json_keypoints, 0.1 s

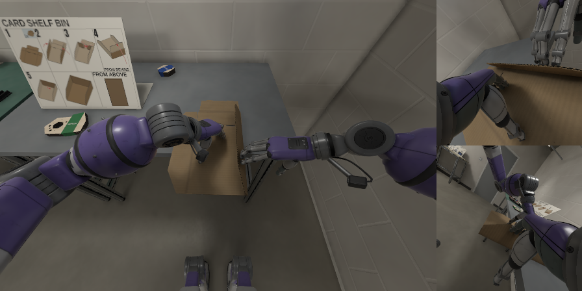R 358 -126 898, 6 34 -94, 17 92 35, 96, tips 15 -12 123, 21 106 124, 4 109 124, -12 107 122. L 441 21 875, 3 -2 -100, -81 59 -4, 96, tips 15 14 122, 21 -106 124, 4 -107 125, -13 -107 122. Base. Head 0 55. Camera 166 0 1276, 58 0 -82, 0 -100 0
{"right": {"points": [350.9, -167.0, 1010.2, 348.4, -179.5, 877.6, 367.9, -72.5, 917.8], "thumb": [15.1, -12.2, 123.0], "index": [21.2, 105.8, 124.2], "middle": [4.0, 109.3, 124.4], "ring": [-12.4, 106.7, 121.6]}, "left": {"points": [436.9, 22.7, 994.4, 394.0, 54.8, 872.4, 487.5, -13.7, 876.7], "thumb": [14.9, 13.7, 121.8], "index": [21.1, -105.7, 124.2], "middle": [4.1, -106.8, 125.2], "ring": [-12.5, -106.9, 121.5]}, "base": [0.0, 0.0, 0.000], "head": [0.000, 0.959]}

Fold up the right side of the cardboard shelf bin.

{"right": {"points": [350.4, -208.4, 1019.6, 348.9, -214.6, 886.5, 368.6, -109.7, 932.0], "thumb": [14.9, -12.0, 123.1], "index": [21.3, 105.4, 124.0], "middle": [3.8, 113.2, 124.0], "ring": [-12.6, 106.7, 121.6]}, "left": {"points": [436.2, 22.2, 982.9, 392.9, 53.4, 862.0, 482.1, -11.7, 863.7], "thumb": [18.8, 8.3, 122.8], "middle": [5.2, -98.3, 127.3]}, "base": [-0.1, 0.0, 0.000]}
